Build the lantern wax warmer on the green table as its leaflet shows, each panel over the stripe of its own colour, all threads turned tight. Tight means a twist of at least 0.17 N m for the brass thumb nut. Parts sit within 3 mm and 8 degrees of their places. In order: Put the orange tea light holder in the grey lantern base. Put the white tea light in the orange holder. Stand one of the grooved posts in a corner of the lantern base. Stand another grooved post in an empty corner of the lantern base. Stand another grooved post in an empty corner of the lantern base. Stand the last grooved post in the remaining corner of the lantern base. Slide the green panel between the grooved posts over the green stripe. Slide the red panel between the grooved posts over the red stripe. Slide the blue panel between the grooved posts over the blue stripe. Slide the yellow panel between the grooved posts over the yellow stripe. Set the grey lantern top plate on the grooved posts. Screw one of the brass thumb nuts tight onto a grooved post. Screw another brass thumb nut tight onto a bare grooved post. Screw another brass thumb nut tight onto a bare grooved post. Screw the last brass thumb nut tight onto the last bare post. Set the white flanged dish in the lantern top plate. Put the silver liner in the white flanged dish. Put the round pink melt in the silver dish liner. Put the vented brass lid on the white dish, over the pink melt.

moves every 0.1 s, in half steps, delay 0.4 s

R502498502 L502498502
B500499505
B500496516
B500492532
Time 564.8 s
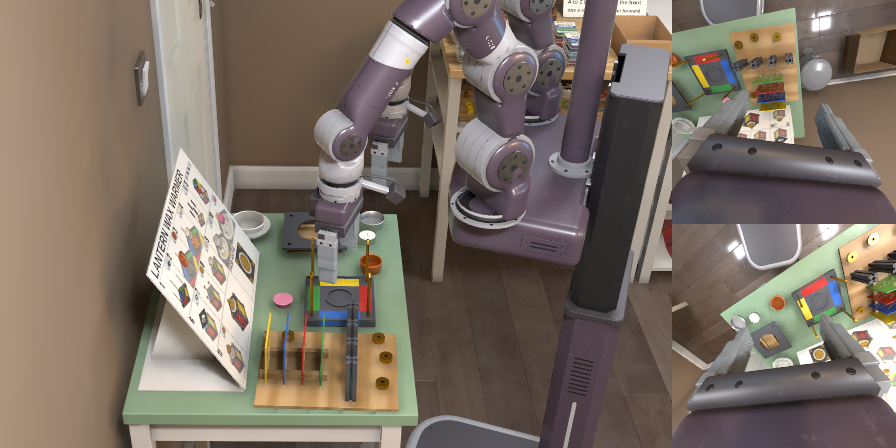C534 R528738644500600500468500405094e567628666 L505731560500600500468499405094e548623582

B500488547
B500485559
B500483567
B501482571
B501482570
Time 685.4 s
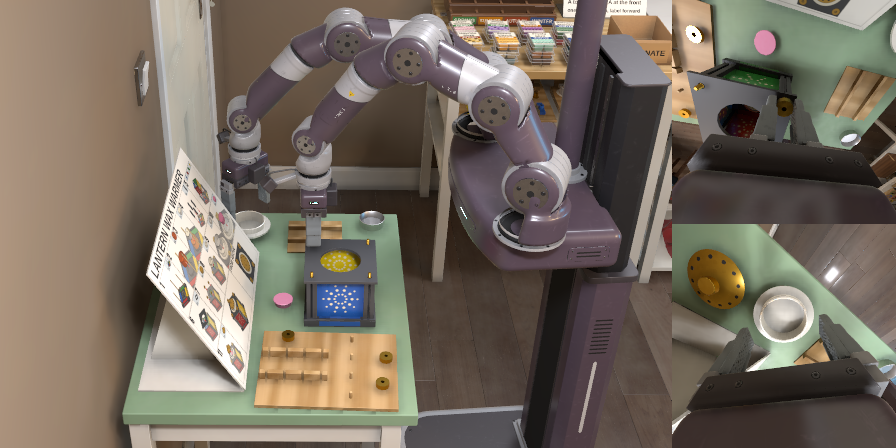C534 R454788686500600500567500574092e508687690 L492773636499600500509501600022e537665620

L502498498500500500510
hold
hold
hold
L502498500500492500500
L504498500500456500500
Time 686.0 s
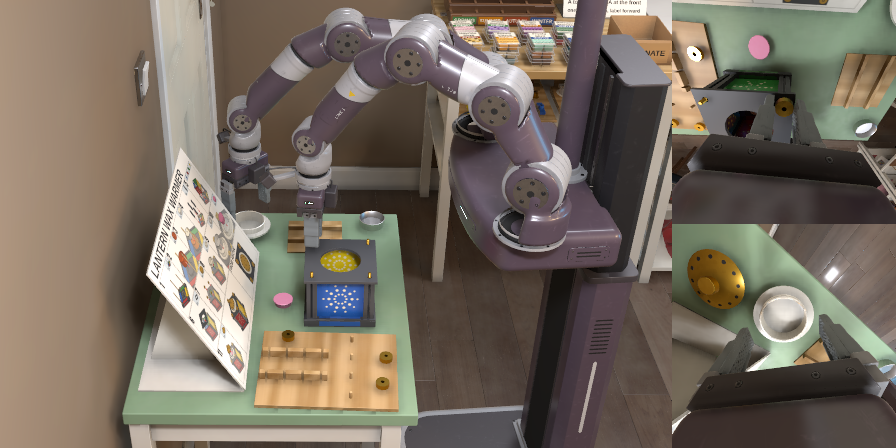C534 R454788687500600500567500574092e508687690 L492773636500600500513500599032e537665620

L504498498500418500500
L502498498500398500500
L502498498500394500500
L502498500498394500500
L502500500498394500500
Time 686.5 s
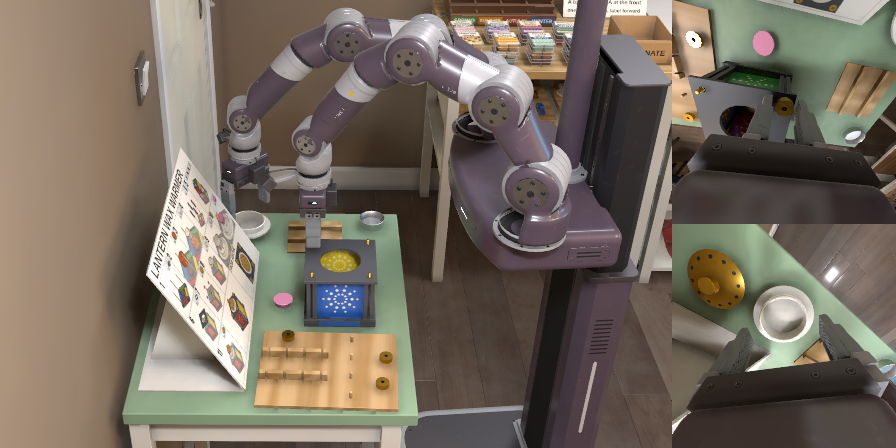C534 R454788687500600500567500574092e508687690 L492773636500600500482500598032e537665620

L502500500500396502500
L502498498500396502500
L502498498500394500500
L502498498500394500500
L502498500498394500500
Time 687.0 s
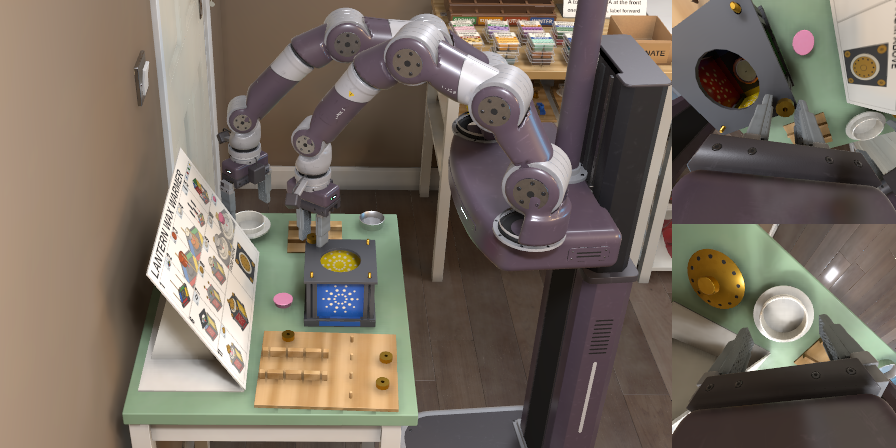C534 R454788687500600500567500574092e508687690 L492773636500600500408500540032e537665620

L502498500498394500500
L502498500500394500500
L502498498500394500500
L502498498500394502500
L502498498500394502500
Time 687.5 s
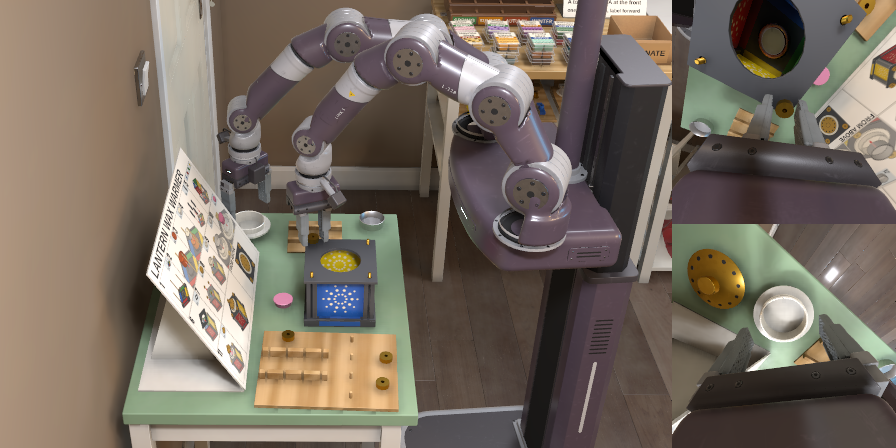C534 R454788686500600500567500574092e508687690 L492773636500600499411500454032e537665620

L502498500500394500500
L502498500500396500500
L502498500500396500500
L502498498500394500500
L502498498500394502500
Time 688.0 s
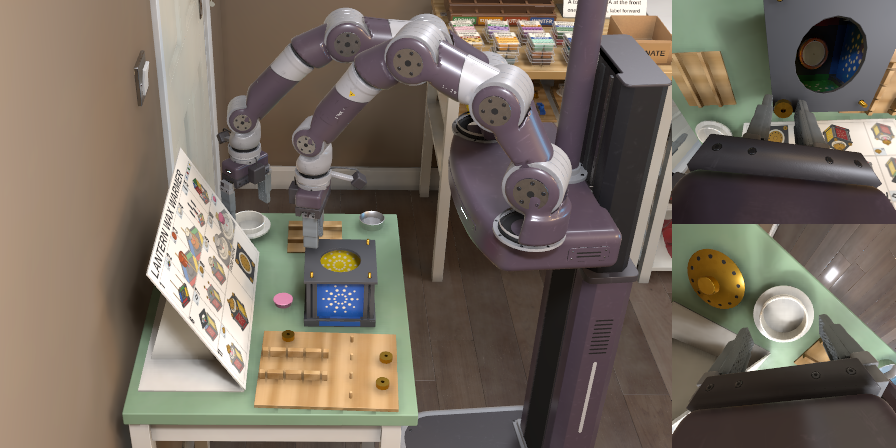C534 R454788686500600500567500574092e508687690 L492773636500600499489499401032e537665620

L502500500500394502500
L502498500500396500500
L502498498500394500500
L502498498498394500500
L502498500498394502500
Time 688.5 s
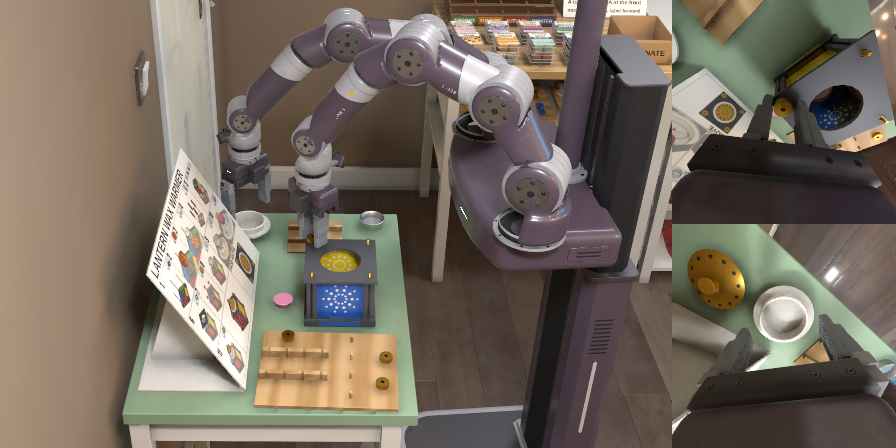C534 R454788686500600500567500574092e508687690 L492773636500600500582500443032e537665620

L502498500500396502500
L502498498500402502500
L502498498500438500500
L502498500500478500500
hold
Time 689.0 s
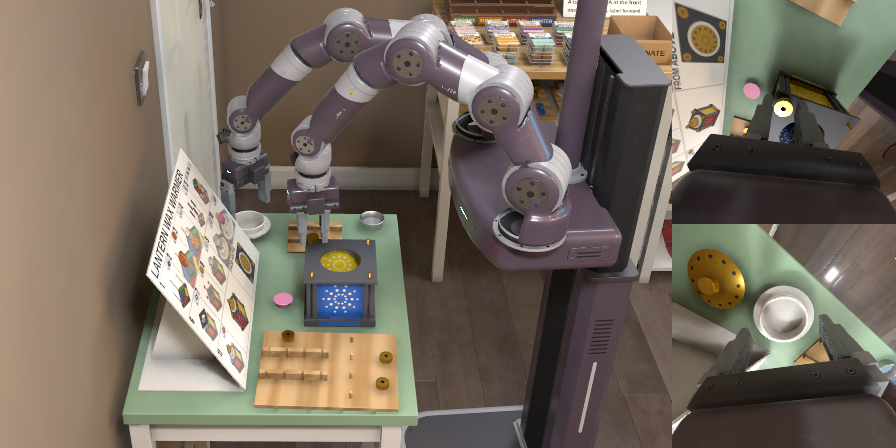C534 R454788687500600500567500574092e508687690 L492773636500600499593500537032e537665620

L502498500500500500485
hold
hold
hold
L504500498500508500494
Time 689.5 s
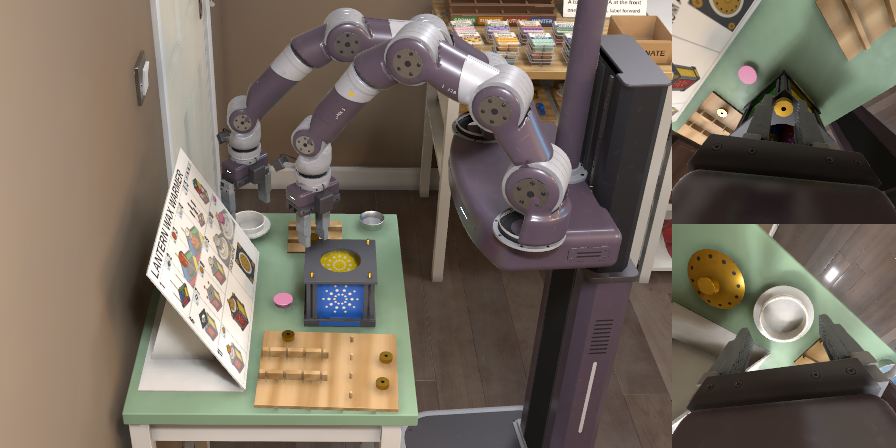C534 R454788686500600500567500574092e508687690 L492773636500600499579500561022e537665620

L504500498500544500500
L504500498500584500500
L504500498500602500500
L504500500502606500500
L504500500502606498500
L504500500500606498500
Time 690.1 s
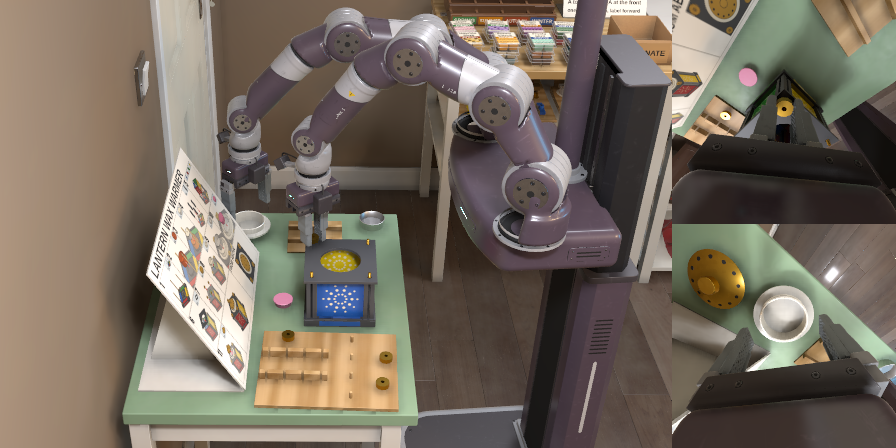C534 R454788687500600500567500574092e508687690 L492773636500600499590500543022e537665620

L506500500500606498500
L506500498500606498500
L506500498500606498500
L506500498500606498500
L506500498500608498500
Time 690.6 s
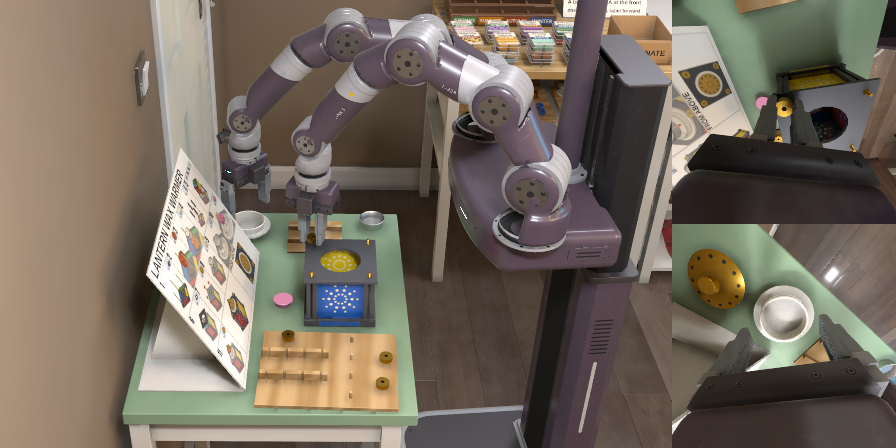C534 R454788686500600500567500574092e508687690 L492773636499600499586500449022e537665620

L506500498500608498500
L506500498500606498500
L506500498500606498500
L506500496500606498500
L506500496498606498500
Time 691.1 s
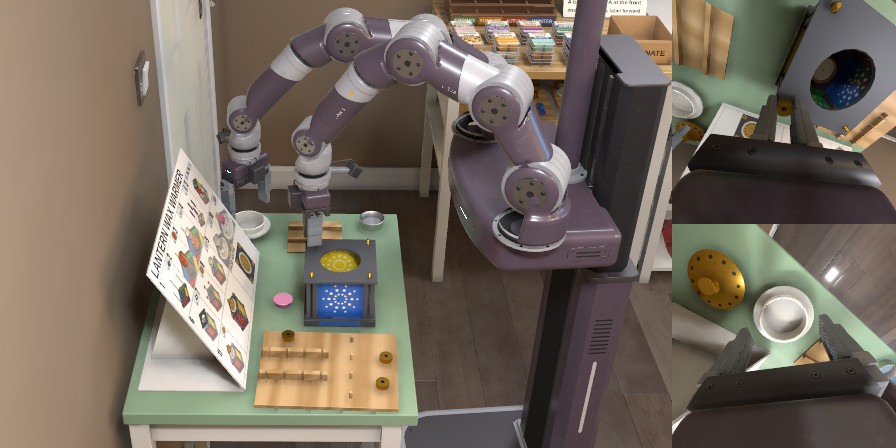C534 R454788687500600500567500574092e508687690 L491773636499600500505500400022e537665620

L506500496498606498500
L506500496500606498500
L506500496500606498500
L506500496500606498500
L504500496500606498500
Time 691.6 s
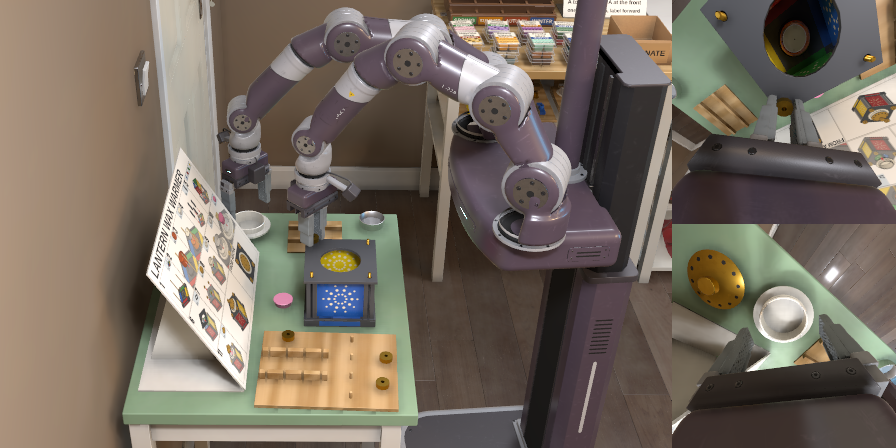C534 R454788687500600500567500574092e508687690 L492773637499600500420499440022e537665620

L504500496500606498500
L504500496500606498500
L504500496500606500500
L504500496500606500500
L504500496500606498500
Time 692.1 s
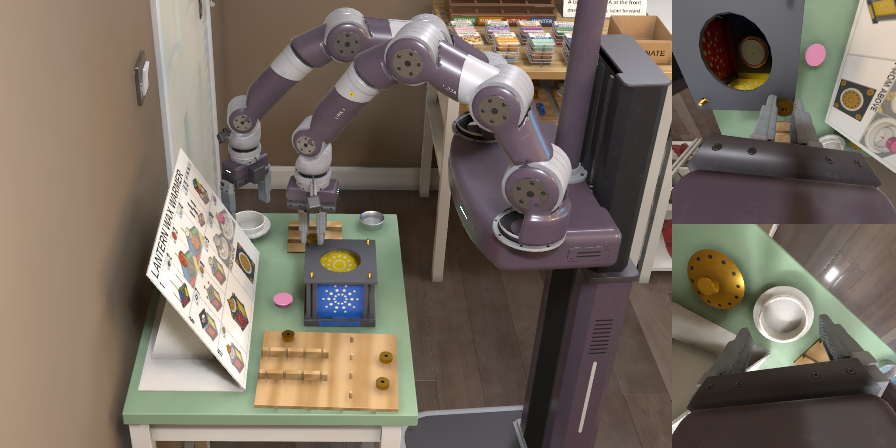C534 R454788687500600500567500574092e508687690 L492773637500600500406500534022e537665620

L504500496500606500500
L502500496500600500500
L502500496500562500500
L502500498500522500500
L502500498500504500500
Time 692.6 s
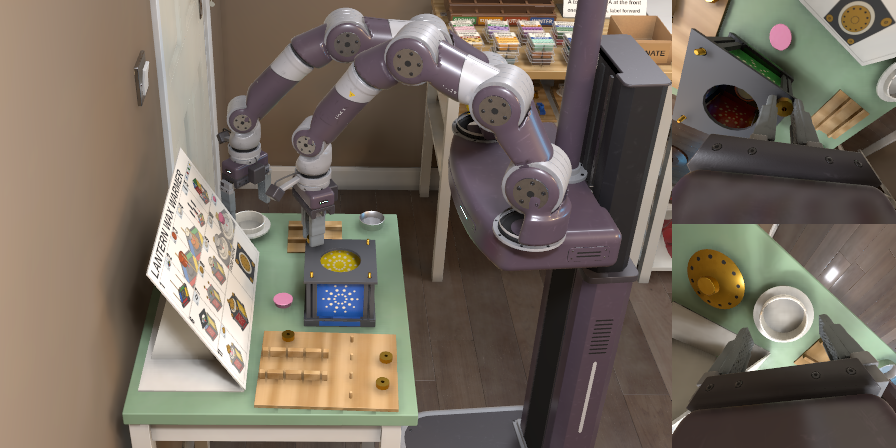C534 R454788687500600500567500574092e508687690 L492773637500600500475500597022e537665620

hold
hold
L502500498500500500510
hold
L502498498
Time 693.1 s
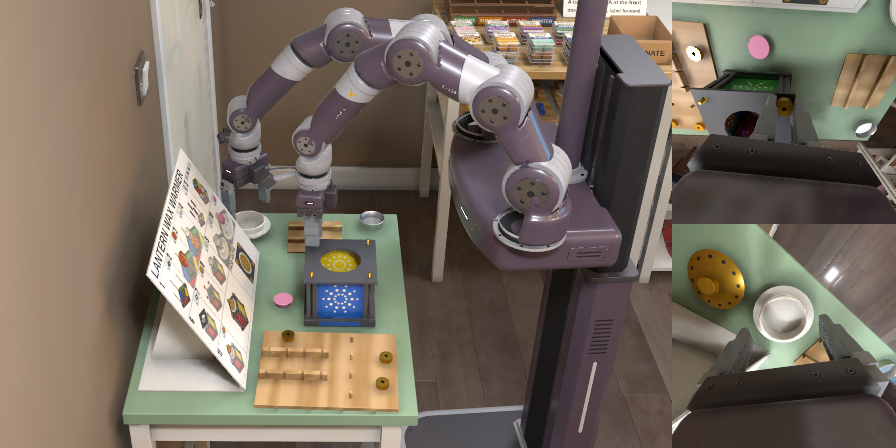C534 R454788687500600500567500574092e508687690 L492773636500600500513500599022e537665620

hold
L502498498500492500500
L502498500500456500500
L502498500500416500500
L502498500500398500500
L502498498498394500500
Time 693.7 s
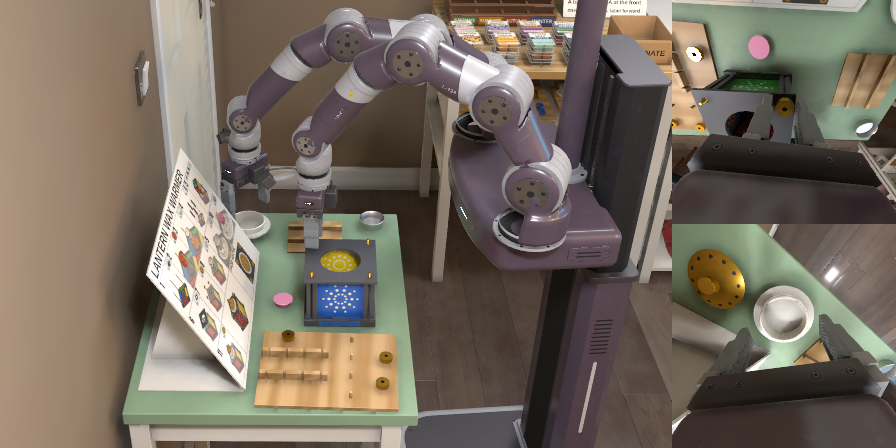C534 R454788686500600500567500574092e508687690 L492773636500600500513500599032e537665620

L502498498498394500500
L502498500500394502500
L502498500500396502500
L502498498500394500500
L502498498498394500500
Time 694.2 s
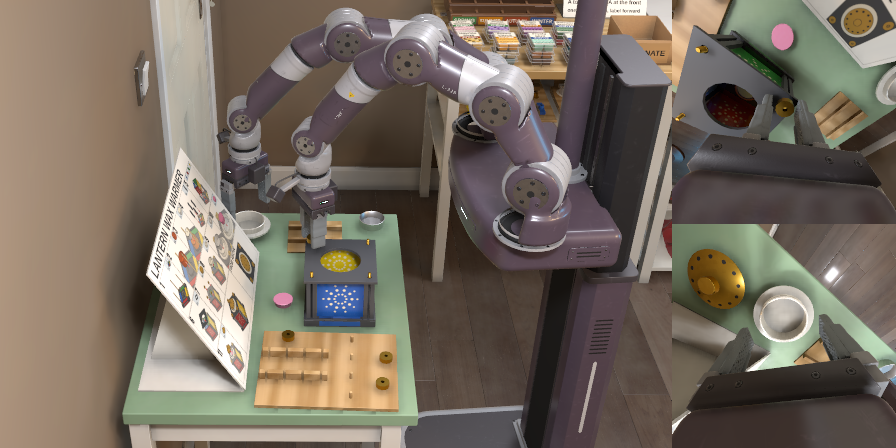C534 R454788686500600500567500574092e508687690 L492773636500600499437501578032e537665620

L502500498498394500500
L502500500500394500500
L502498500500394500500
L502498498500396500500
L502498498500396502500
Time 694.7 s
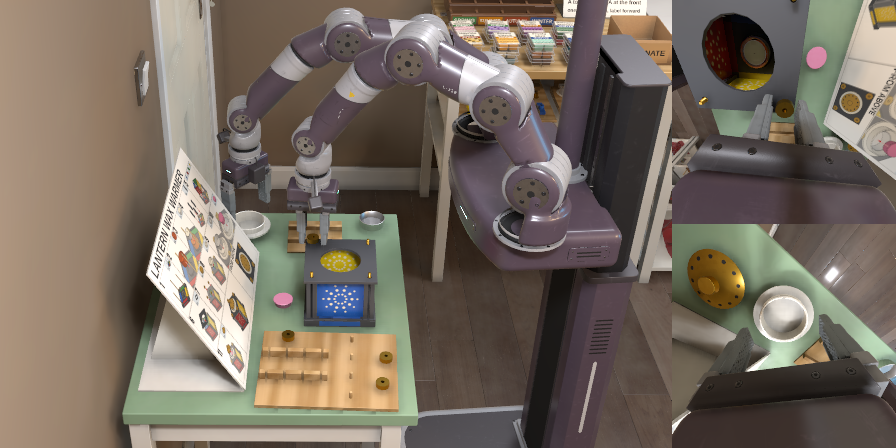C534 R454788686500600500567500574092e508687690 L492773636500600499400500501032e537665620

L502498500500394502500
L504498500500394500500
L504498498500394500500
L502498498500394500500
L502498500500396500500
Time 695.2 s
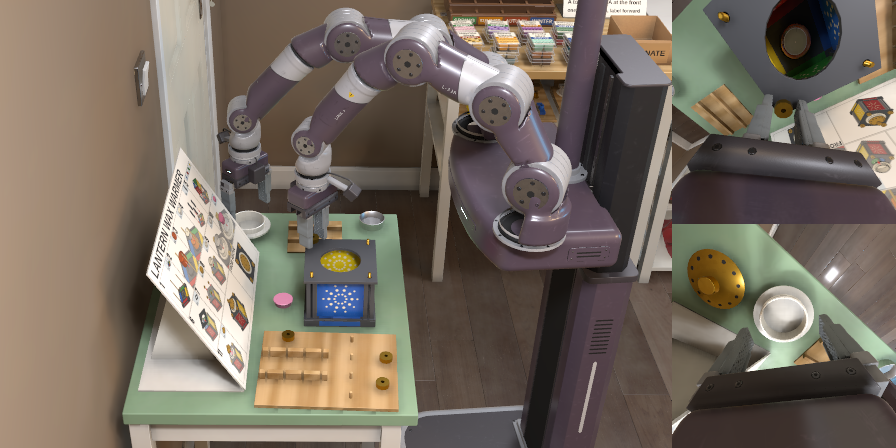C534 R454788686500600500567500574092e508687690 L492773636500600500443500418032e537665620

L502498500500394500500
L502498500500394500500
L502500498498394502500
L502500498498394502500
L502498500500394500500
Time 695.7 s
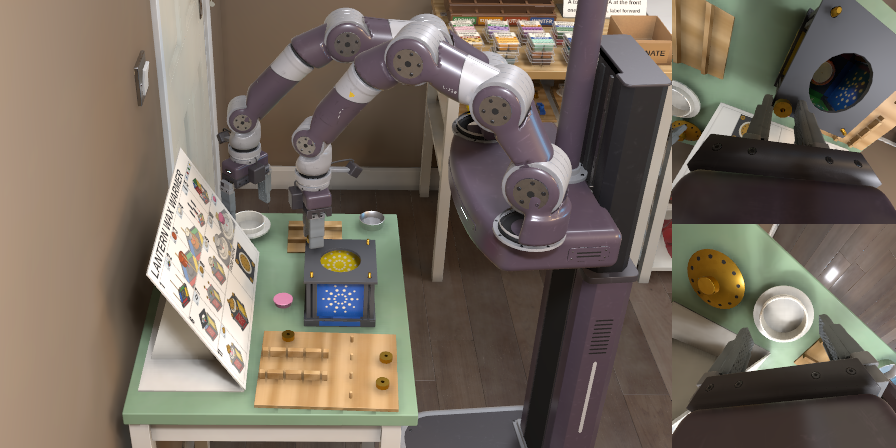C534 R454788686500600500567500574092e508687690 L492773636500600500546500411032e537665620

L502498500500394500500
L502498498500396502500
L502498498500394502500
L502498498500402502500
L502498500500438500500
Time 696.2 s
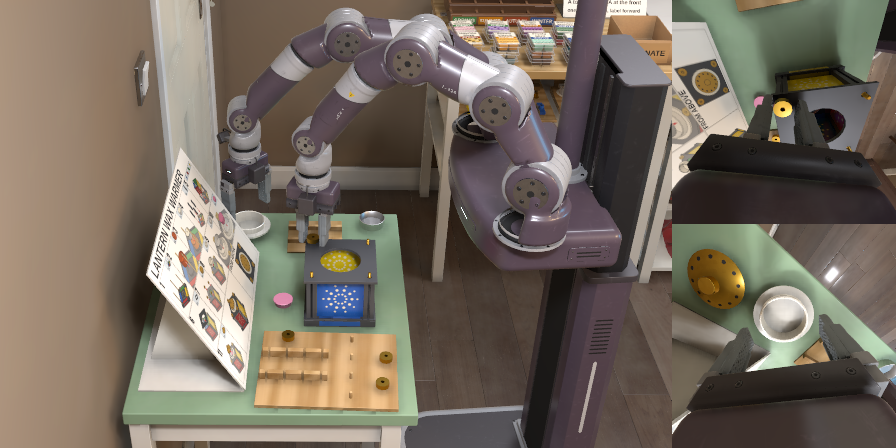C534 R454788687500600500567500574092e508687690 L492773636500600499599500489032e537665620

hold
L502498500500496500500
L502498498500500500485
hold
hold
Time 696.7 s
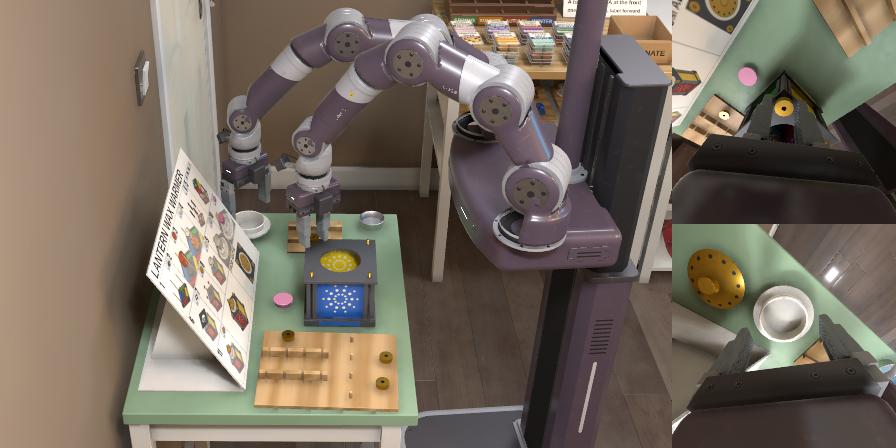C534 R454788686500600500567500574092e508687690 L492773636500600500579500561032e537665620

hold
L502498500500508500494
L502498500500544500500
L504500500500582500500
L504498500500602500500
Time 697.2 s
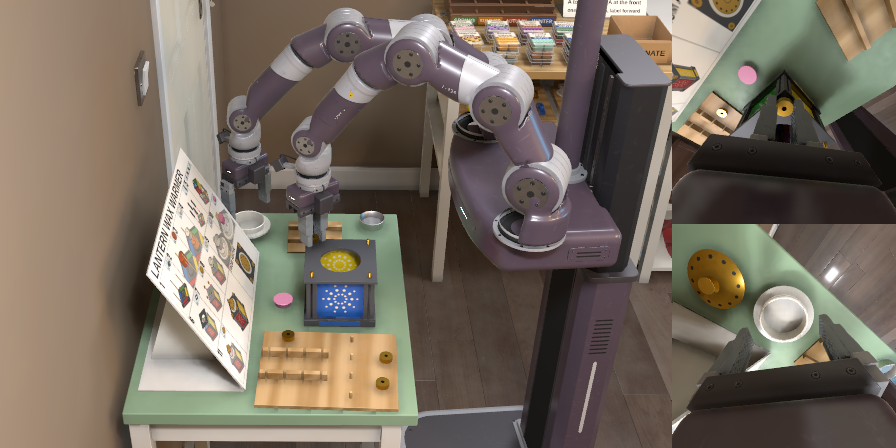C534 R454788687500600500567500574092e508687690 L492773636500600500579500561022e537665620

L504498500500606500500
L504498500502606500500
L504498500502606500500
L506498500500606498500
L506498500500606498500
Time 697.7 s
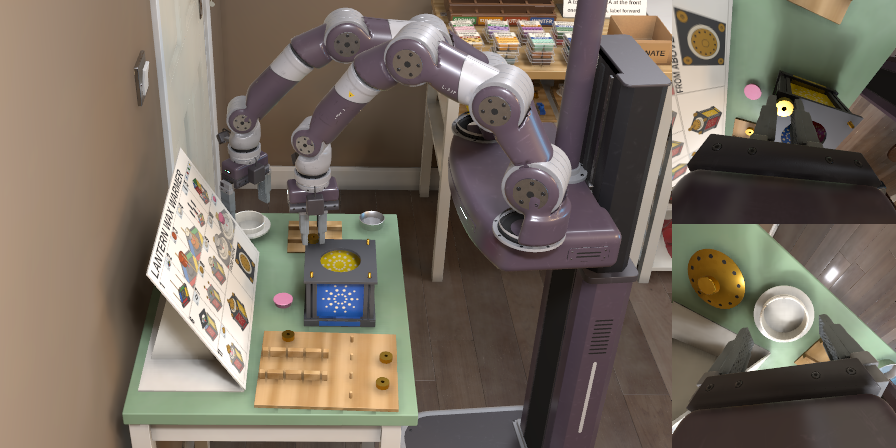C534 R454788686500600500567500574092e508687690 L492773636500600499600500496022e537665620

L506498498500608498500
L506498498500606498500
L506498498500606498500
L506500498500606498500
L508498498500606498500
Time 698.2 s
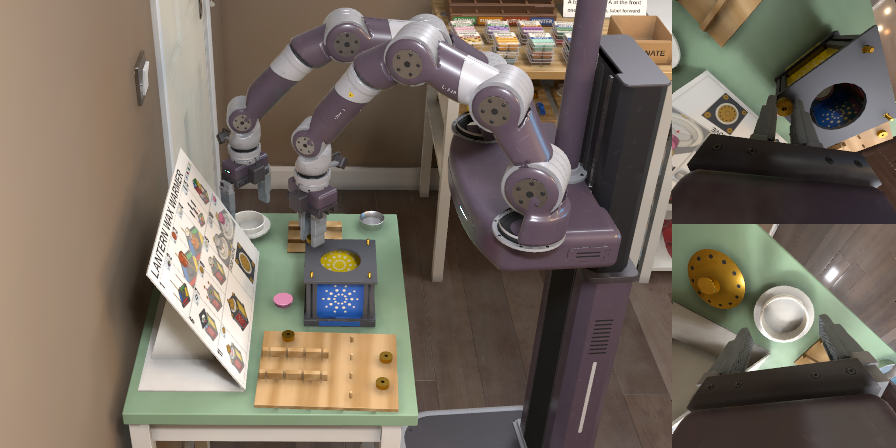C534 R454788686500600500567500574092e508687690 L491773636499600500552500414022e537665620

L508498498500606498500
L508498496500606498500
L506498496500606498500
L506500496498606498500
L506500496498606498500
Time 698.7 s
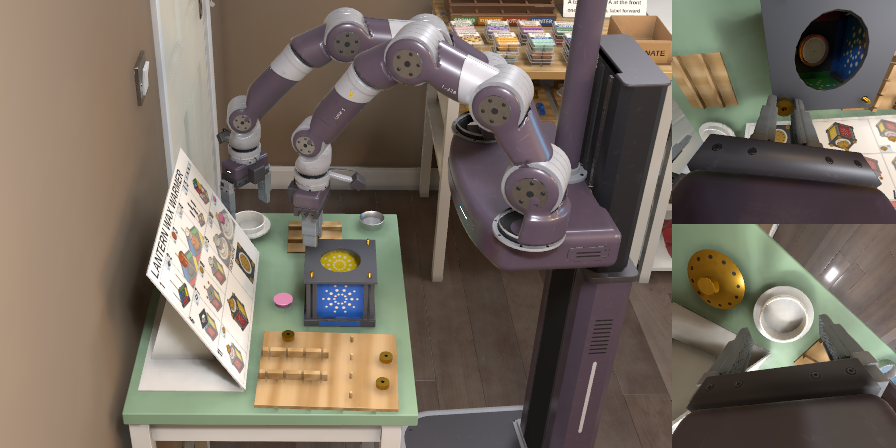C534 R454788687500600500567500574092e508687690 L491773637499600500458500409022e537665620

L506498494500606498500
L506498494500606498500
L504498494500606498500
L504500494500606500500
L504500494500604500500
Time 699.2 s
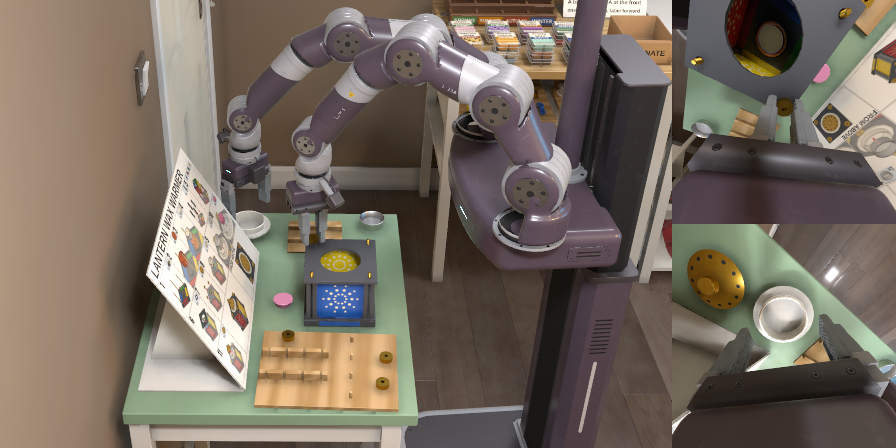C534 R454788687500600500567500574092e508687690 L492774637499600500401499485022e537665620

L504500494498604500500
L504500496500606500500
L502500496500606500500
L502500496500606500500
L502500496500600500500
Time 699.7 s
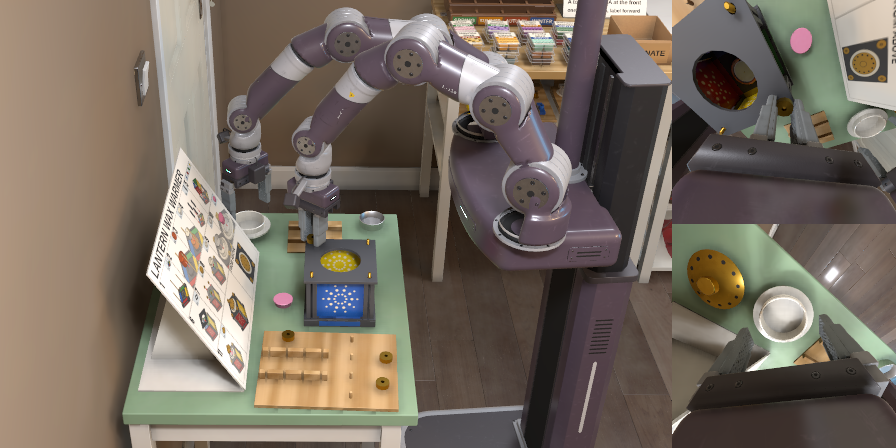C534 R454788687500600500567500574092e508687690 L492774637500600500432500574022e537665620

L502500496500562500500
L502498496500522500500
L502498498500504500500
hold
L502498498500500500510
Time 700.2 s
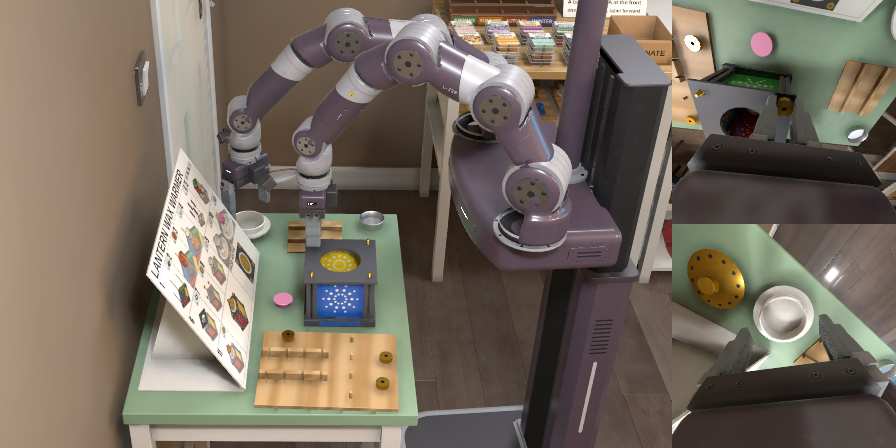C534 R454788687500600500567500574092e508687690 L492774637500600500511500599022e537665620

hold
hold
hold
L502500498500492500500
L502500498500456500500
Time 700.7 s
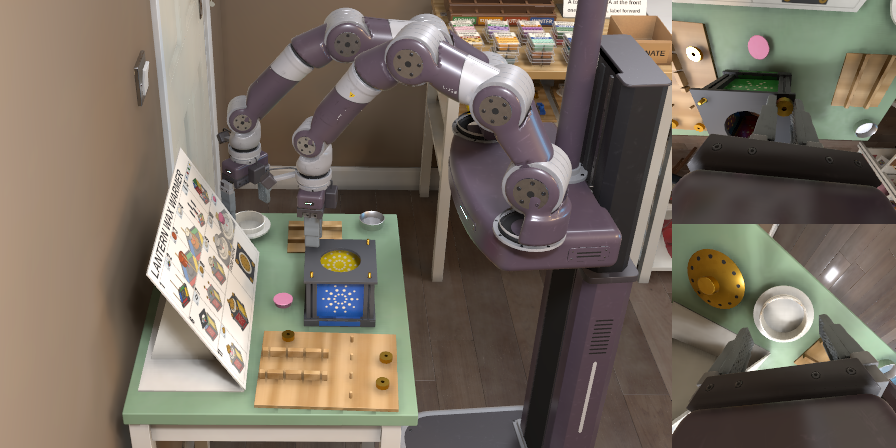C534 R454788686500600500567500574092e508687690 L492774636500600500513500599032e537665620

L502498498500416500500
L502498500500398500500
L502498500498394500500
L502498500498394500500
L502498498500394500500
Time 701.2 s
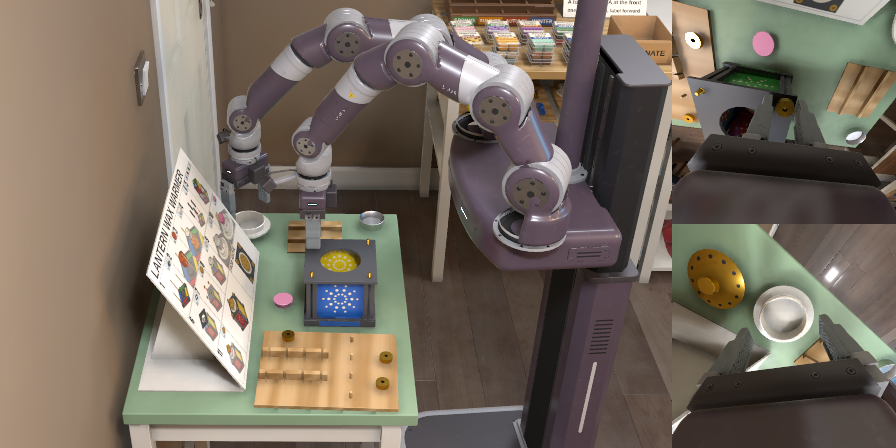C534 R454788686500600500567500574092e508687690 L492774636500600500491500600032e537665620

L504498498500394502500
L504498498498394502500
L502498500500394500500
L502500500500394500500
L502500498500394500500
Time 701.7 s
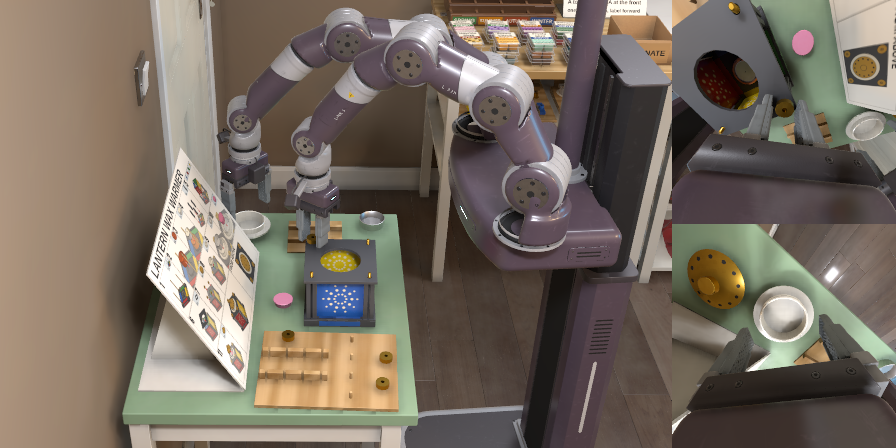C534 R454788686500600500567500574092e508687690 L492774636500600500408500540032e537665620

L502498498500396500500
L502498500500394500500
L502498500500394500500
L502498498500394500500
L502498498498394500500
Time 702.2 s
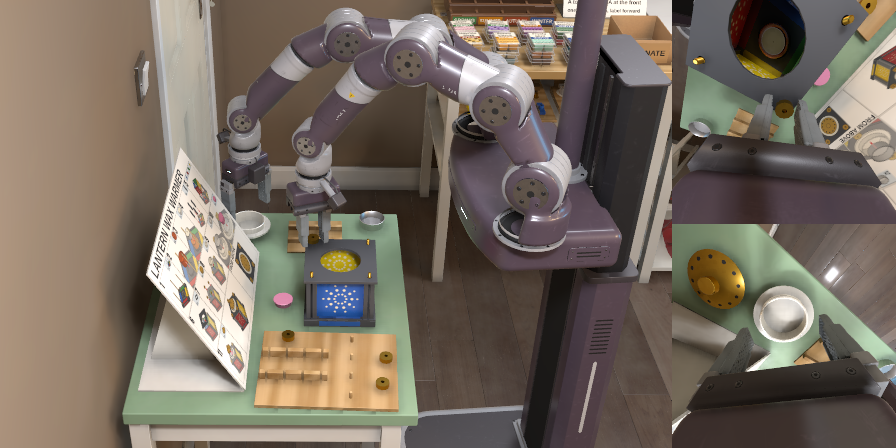C534 R454788686500600500567500574092e508687690 L492774636500600500416500446032e537665620

L502498500498394500500
L502498500500396502500
L502498498500396502500
L502498498500394500500
L502498500500394500500
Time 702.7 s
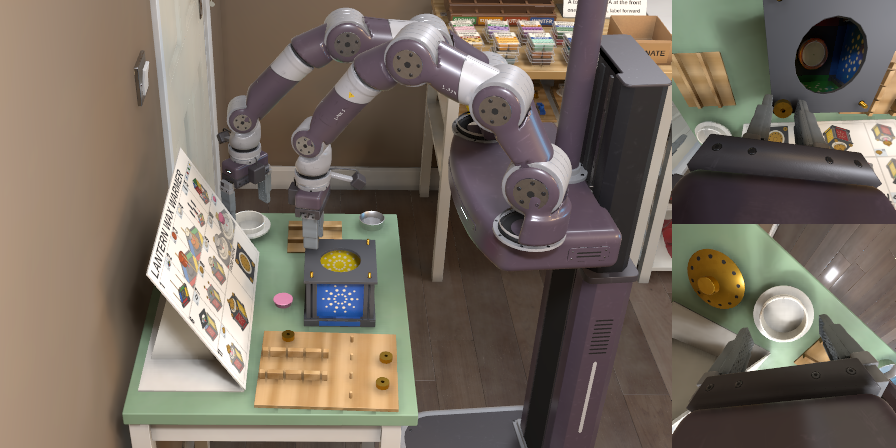C534 R454788686500600500567500574092e508687690 L492774636500600499499499400032e537666620

L502500500500394502500
L502500500500394502500
L504498498500396500500
L502498498500396500500
L502498498500394502500
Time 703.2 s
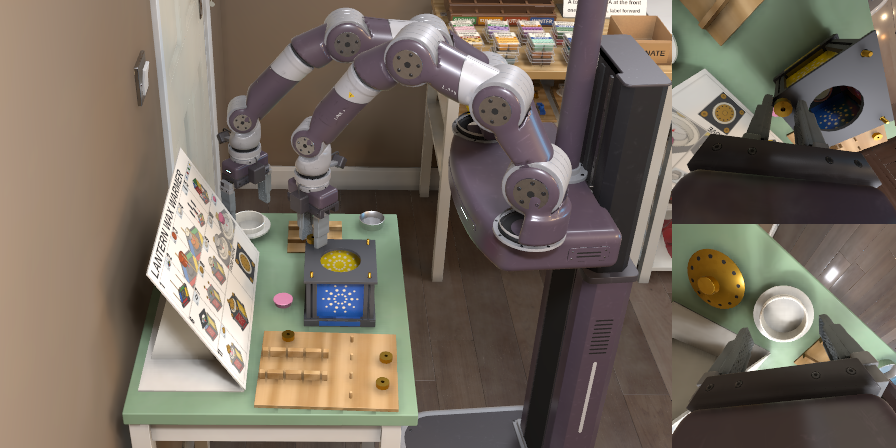C534 R454788686500600500567500574092e508687690 L492774636500600500583500444032e537665620

L502498500498394502500
L502498500498402500500
L502498500500438500500
hold
L502498498500496500500
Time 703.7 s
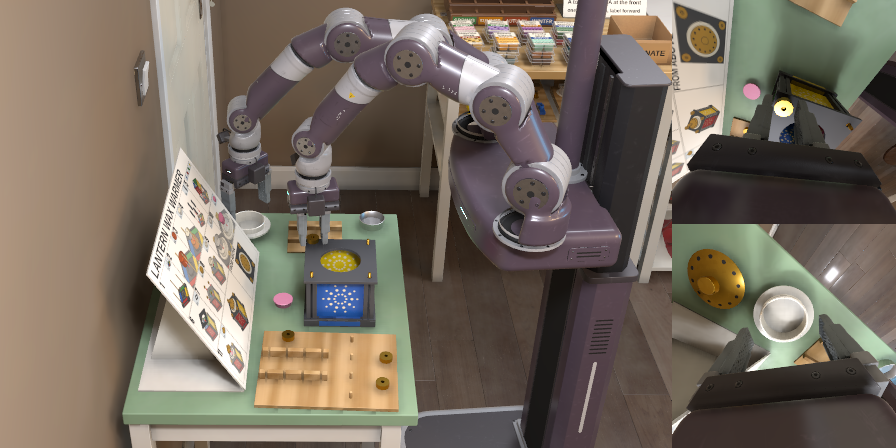C534 R454788686500600500567500574092e508687690 L492774636500600499593500537032e537665620

L502498498500500500485
hold
hold
hold
L502498500500508500494
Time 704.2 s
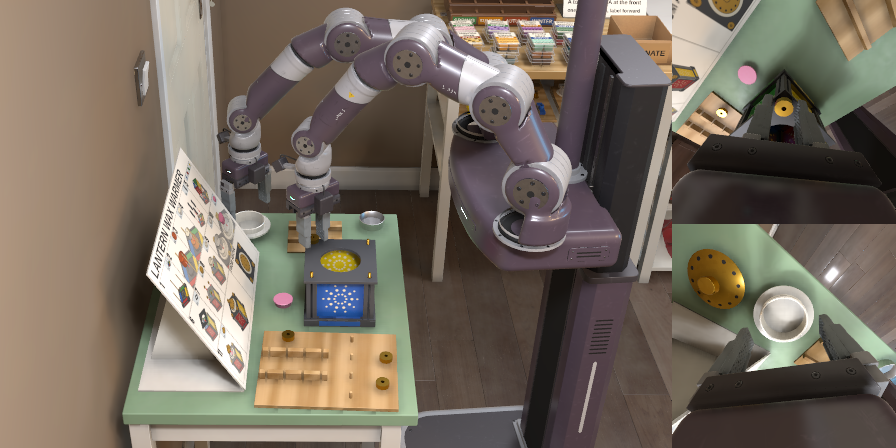C534 R454788686500600500567500574092e508687690 L492774636500600499579500561023e537666620

L502498500500544500500
L502498500500582500500
L504498500502602500500
L504498500502606500500
L504498500500606500500
L504498500500606498500
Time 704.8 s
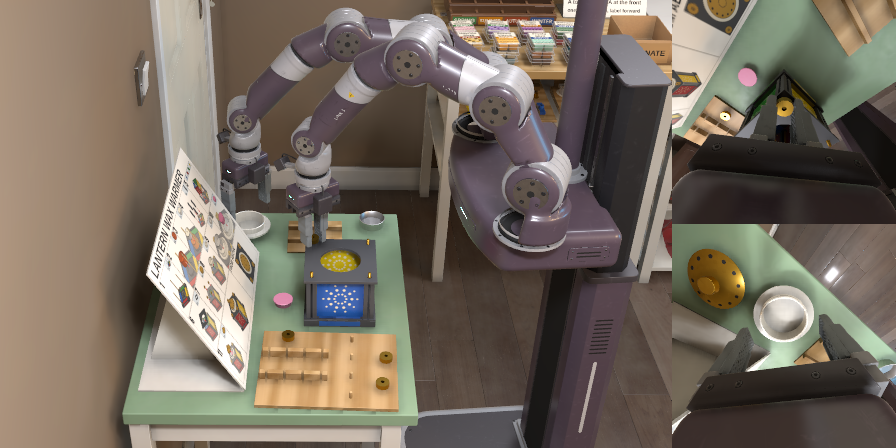C534 R454788686500600500567500574092e508687690 L492774636500600499591500542022e537665620

L506498500500606498500
L506498500500606498500
L506498500500606498500
L506498498500606498500
L506498498500604498500
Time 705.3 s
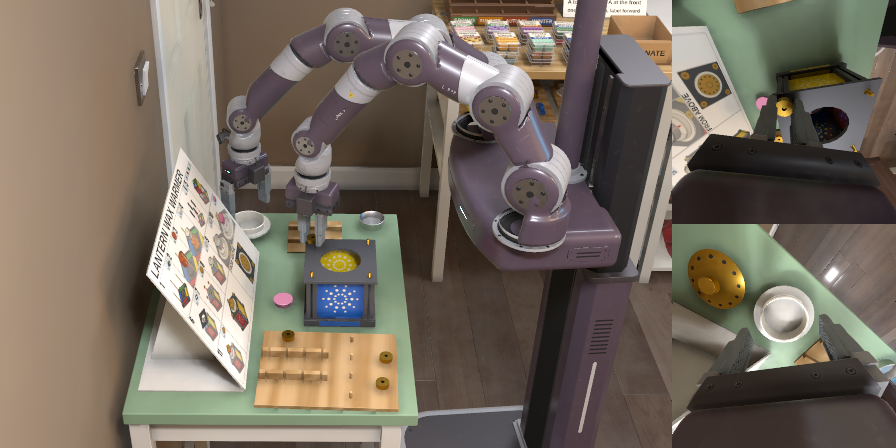C534 R454788686500600500567500574092e508687690 L491774636499600499586500449022e537665620

L508498498500604498500
L508498498500606498500
L508498496500606498500
L508498496500606498500
L508498496498606498500
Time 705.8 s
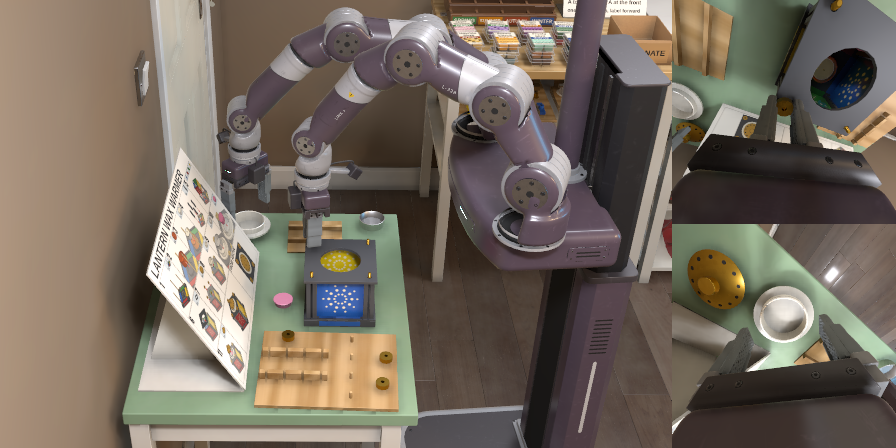C534 R454788687500600500567500574092e508687690 L491774637499600500505500400022e537665620

L506498496498606498500
L506498496498606498500
L506498494498606498500
L506498494498606498500
L506498494500606498500
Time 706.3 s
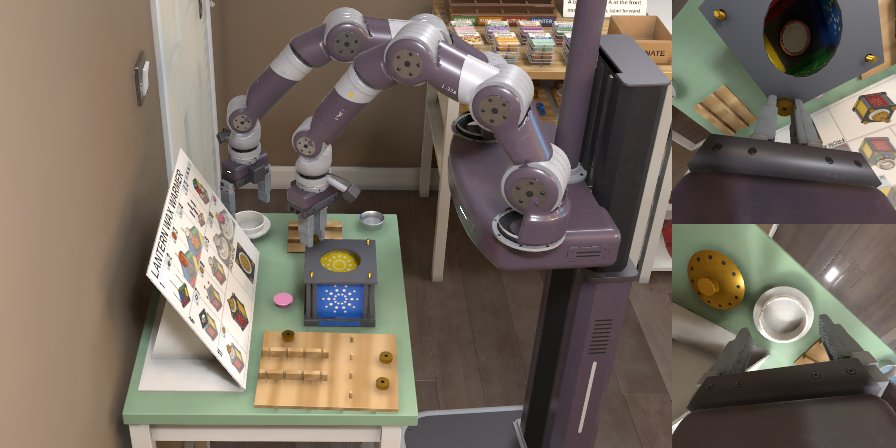C534 R454788687500600500567500574092e508687690 L491774637499600500420499440022e537665620

L504498494500606498500
L504498494500604498500
L504498494498604500500
L502498494498606500500
L502498496500606500500
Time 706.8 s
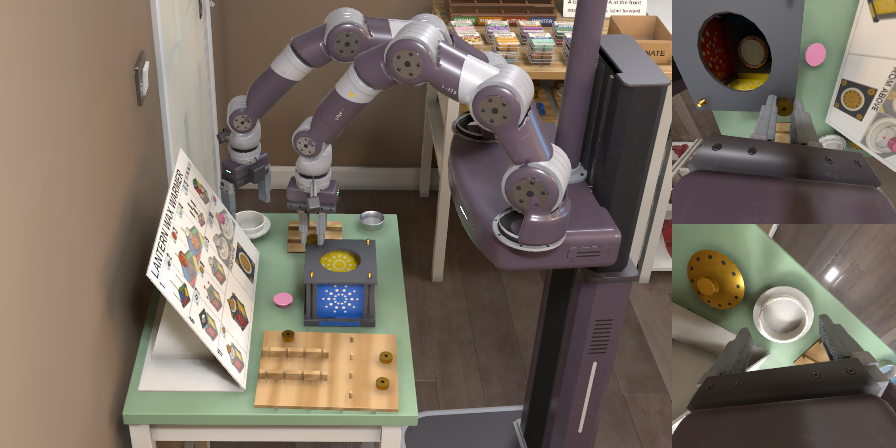C534 R454788687500600500567500574092e508687690 L492774637499600500406499534022e537665620

L502498496500606498500
L502498496500600498500
L502498496500562500500
hold
hold
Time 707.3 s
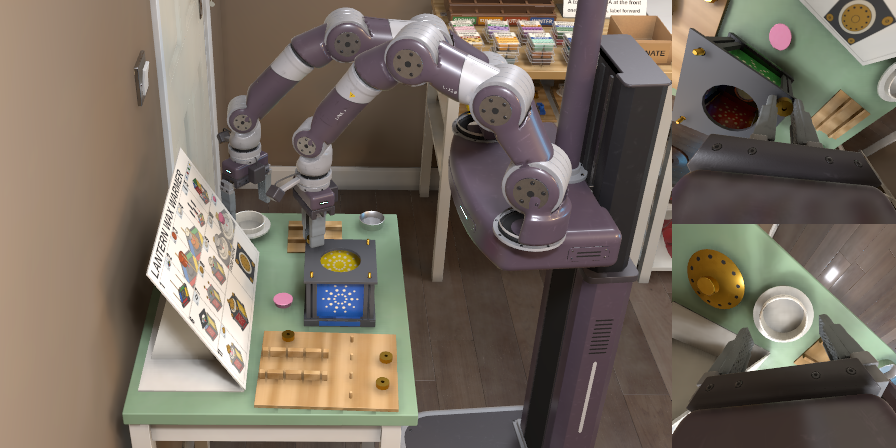C534 R454788687500600500567500574092e508687690 L492774637500600500475500597022e537666620

hold
L502498498500500500510
hold
hold
hold
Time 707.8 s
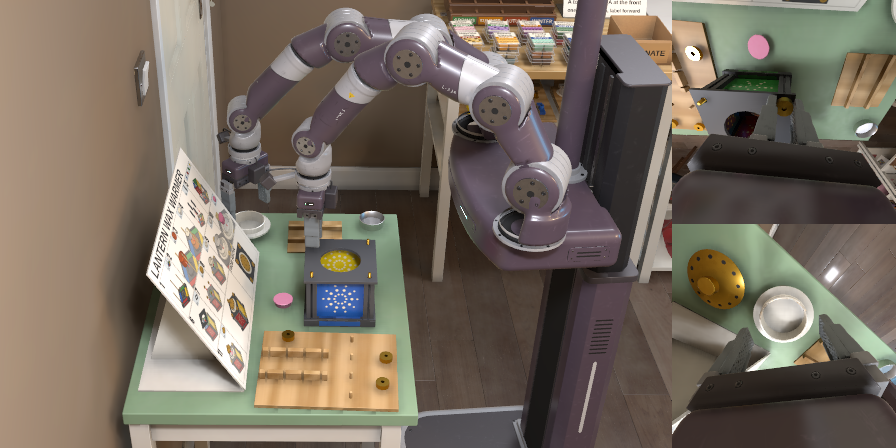C534 R454788687500600500567500574092e508687690 L492774636500600500513500599022e537665620

L502498498500476500500
L502498498500434502500
L502500498500404502500
L502500500500396500500
L502498500498394500500
